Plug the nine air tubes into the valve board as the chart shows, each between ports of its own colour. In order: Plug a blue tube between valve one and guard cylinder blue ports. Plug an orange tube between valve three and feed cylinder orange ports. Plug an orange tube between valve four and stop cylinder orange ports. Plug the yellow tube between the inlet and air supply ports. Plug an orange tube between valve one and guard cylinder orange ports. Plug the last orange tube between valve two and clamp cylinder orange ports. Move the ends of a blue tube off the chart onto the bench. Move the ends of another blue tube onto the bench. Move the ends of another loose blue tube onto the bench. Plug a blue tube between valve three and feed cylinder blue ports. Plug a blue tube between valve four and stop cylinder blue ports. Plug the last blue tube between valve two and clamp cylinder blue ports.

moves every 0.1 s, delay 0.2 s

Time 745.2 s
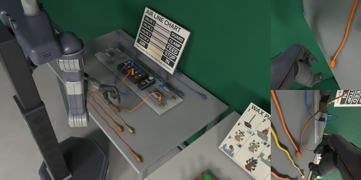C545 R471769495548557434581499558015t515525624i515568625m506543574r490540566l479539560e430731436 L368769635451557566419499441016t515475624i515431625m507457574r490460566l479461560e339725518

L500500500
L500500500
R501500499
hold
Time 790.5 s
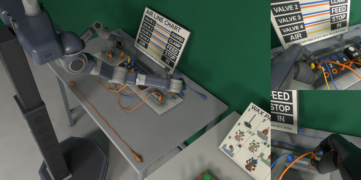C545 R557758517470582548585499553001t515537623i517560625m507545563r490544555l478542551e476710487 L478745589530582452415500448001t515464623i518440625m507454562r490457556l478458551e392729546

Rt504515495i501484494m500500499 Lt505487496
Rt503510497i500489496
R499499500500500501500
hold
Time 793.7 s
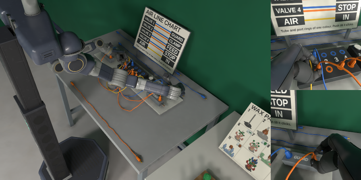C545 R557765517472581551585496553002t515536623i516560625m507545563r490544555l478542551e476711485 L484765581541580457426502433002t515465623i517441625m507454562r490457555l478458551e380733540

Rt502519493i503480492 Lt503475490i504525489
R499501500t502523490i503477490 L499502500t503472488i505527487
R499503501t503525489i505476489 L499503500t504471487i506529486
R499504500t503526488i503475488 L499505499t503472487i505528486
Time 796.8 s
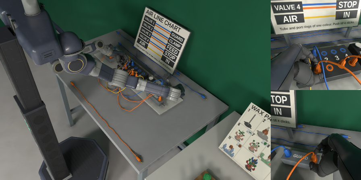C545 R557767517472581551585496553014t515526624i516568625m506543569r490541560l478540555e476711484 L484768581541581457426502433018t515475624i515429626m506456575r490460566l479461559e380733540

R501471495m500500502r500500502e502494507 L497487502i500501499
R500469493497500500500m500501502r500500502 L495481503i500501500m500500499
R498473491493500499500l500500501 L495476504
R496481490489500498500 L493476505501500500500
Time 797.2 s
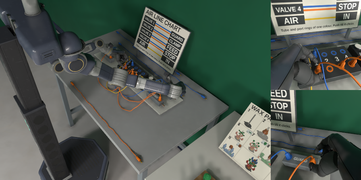C545 R558759515472581551585496553016t515526624i516569625m506543572r490540564l479539558e476711486 L483765582541581457426502433017t515475624i515430625m506456576r490460566l479461559e380733540

R493489490485499498500 L491478507502500501500
R491493490483499498500 L486482510503500501500i500501500m500500499
R491494490483500498500 L481486514506500502500
R491494490482500498500 L476490516508500502500
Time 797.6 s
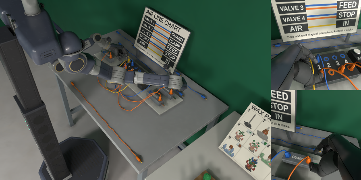C545 R556751511474589537585503553016t515526624i516569625m506544574r490540566l478539559e474711489 L481755584541582459426503433016t515475624i515431625m506456575r490460566l479461559e381733541

R492493489482500497500 L474492518508500502500
R492494489482500497500 L473493518509500503500
R491495489482500498500 L473493519509500503500
R491495490483500497500 L473494519509500503500
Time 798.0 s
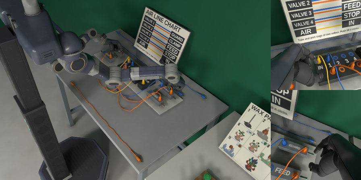C545 R553749505477597512585514550016t515526624i516569625m506544574r490540566l478539559e469713491 L471750592539586468426508433016t515475624i515431625m506456574r490460566l479461559e378733541

R492495490483500497500 L473493519509500503500
R490495490486499496500 L473493518509500503500
R488494490493499494500 L473493518509500502500
R484494491500497493500e480513496 L473493518509500502500
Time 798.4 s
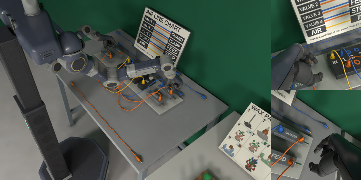C545 R550747500480597485586524545016t515526624i516569625m506544574r490540566l478539559e466715491 L460747601535592481426514435016t515475624i515432625m506456574r490460566l479461559e375734541

R481494491506496491500 L473493518509499503500
R480494492511495489500 L474494518509499503500
R480493491513494489500 L474494518509500503500
R480493491513494489500 L474493518509500503500
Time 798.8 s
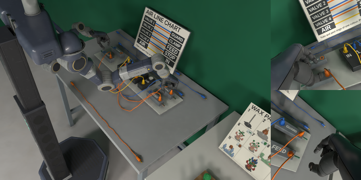C545 R544744496492598483587515547016t515526624i516569625m506544574r490540566l478539559e457722488 L448744611532595494425521437016t515475624i515432625m506456574r490459566l479461559e372734540

R480494492513495489500 L474493518509500503500
R480495492512495489500 L474494518509500502500
R481495492512495490500 L474494517508499502500
R484496493510496492500 L479495514507499502500
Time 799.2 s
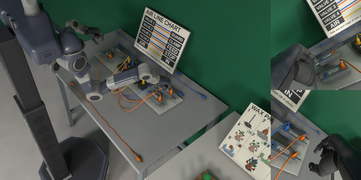C545 R536742493511599502583490555016t515526624i516569625m506544574r490540566l478539559e443730478 L437742620527596507424526440016t515475624i515432625m506456574r490460566l479461559e372734540

R489497495507497494500 L486496510505500502500
R494498497504498496500 L492498505503500501500
L497499502
R499500499501500500500
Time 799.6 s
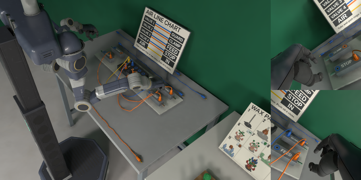C545 R529739491525595517576470557016t515526624i516569625m506544574r490540566l478539559e430734463 L427739627525595518424531443016t515475624i515432625m506456574r490460566l479461559e372734540

hold
L499500499
B500504500
B500516500
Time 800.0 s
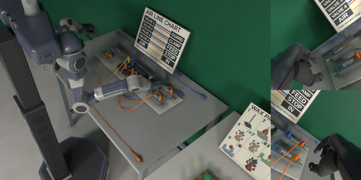C545 R529740491525595519576469557016t515526624i516569625m506544574r490540566l478539559e430734463 L427739628525595519424531443016t515475624i515432625m506456574r490460566l479461559e372734540

B500531500
B500543499
B501548499
B501548500
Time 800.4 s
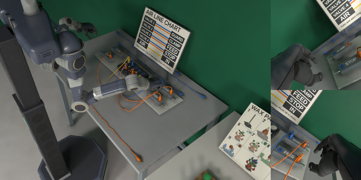C545 R524740497525595519576469557016t515526624i516569625m506544574r490540566l478539559e422734472 L422739633524595519424531443016t515475624i515432625m506456574r490460566l479461559e365734550

B500540500
R503501495 B500527500
hold
hold
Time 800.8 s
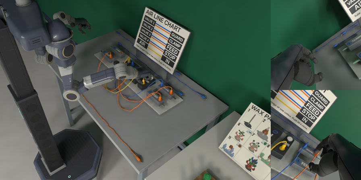C545 R512739514525595518576469557016t515526624i516569625m506544574r490540566l478539559e413734485 L410740651525595518424531443016t515475624i515432625m506456574r490459566l479461559e356734562

hold
hold
hold
hold
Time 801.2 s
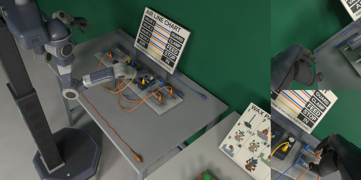C545 R512740514525595519576469557016t515526624i516569625m506544574r490540566l478539559e412734487 L410739650524595519424531443016t515475624i515432625m506456574r490460566l479461559e354734564

hold
hold
hold
B500499500
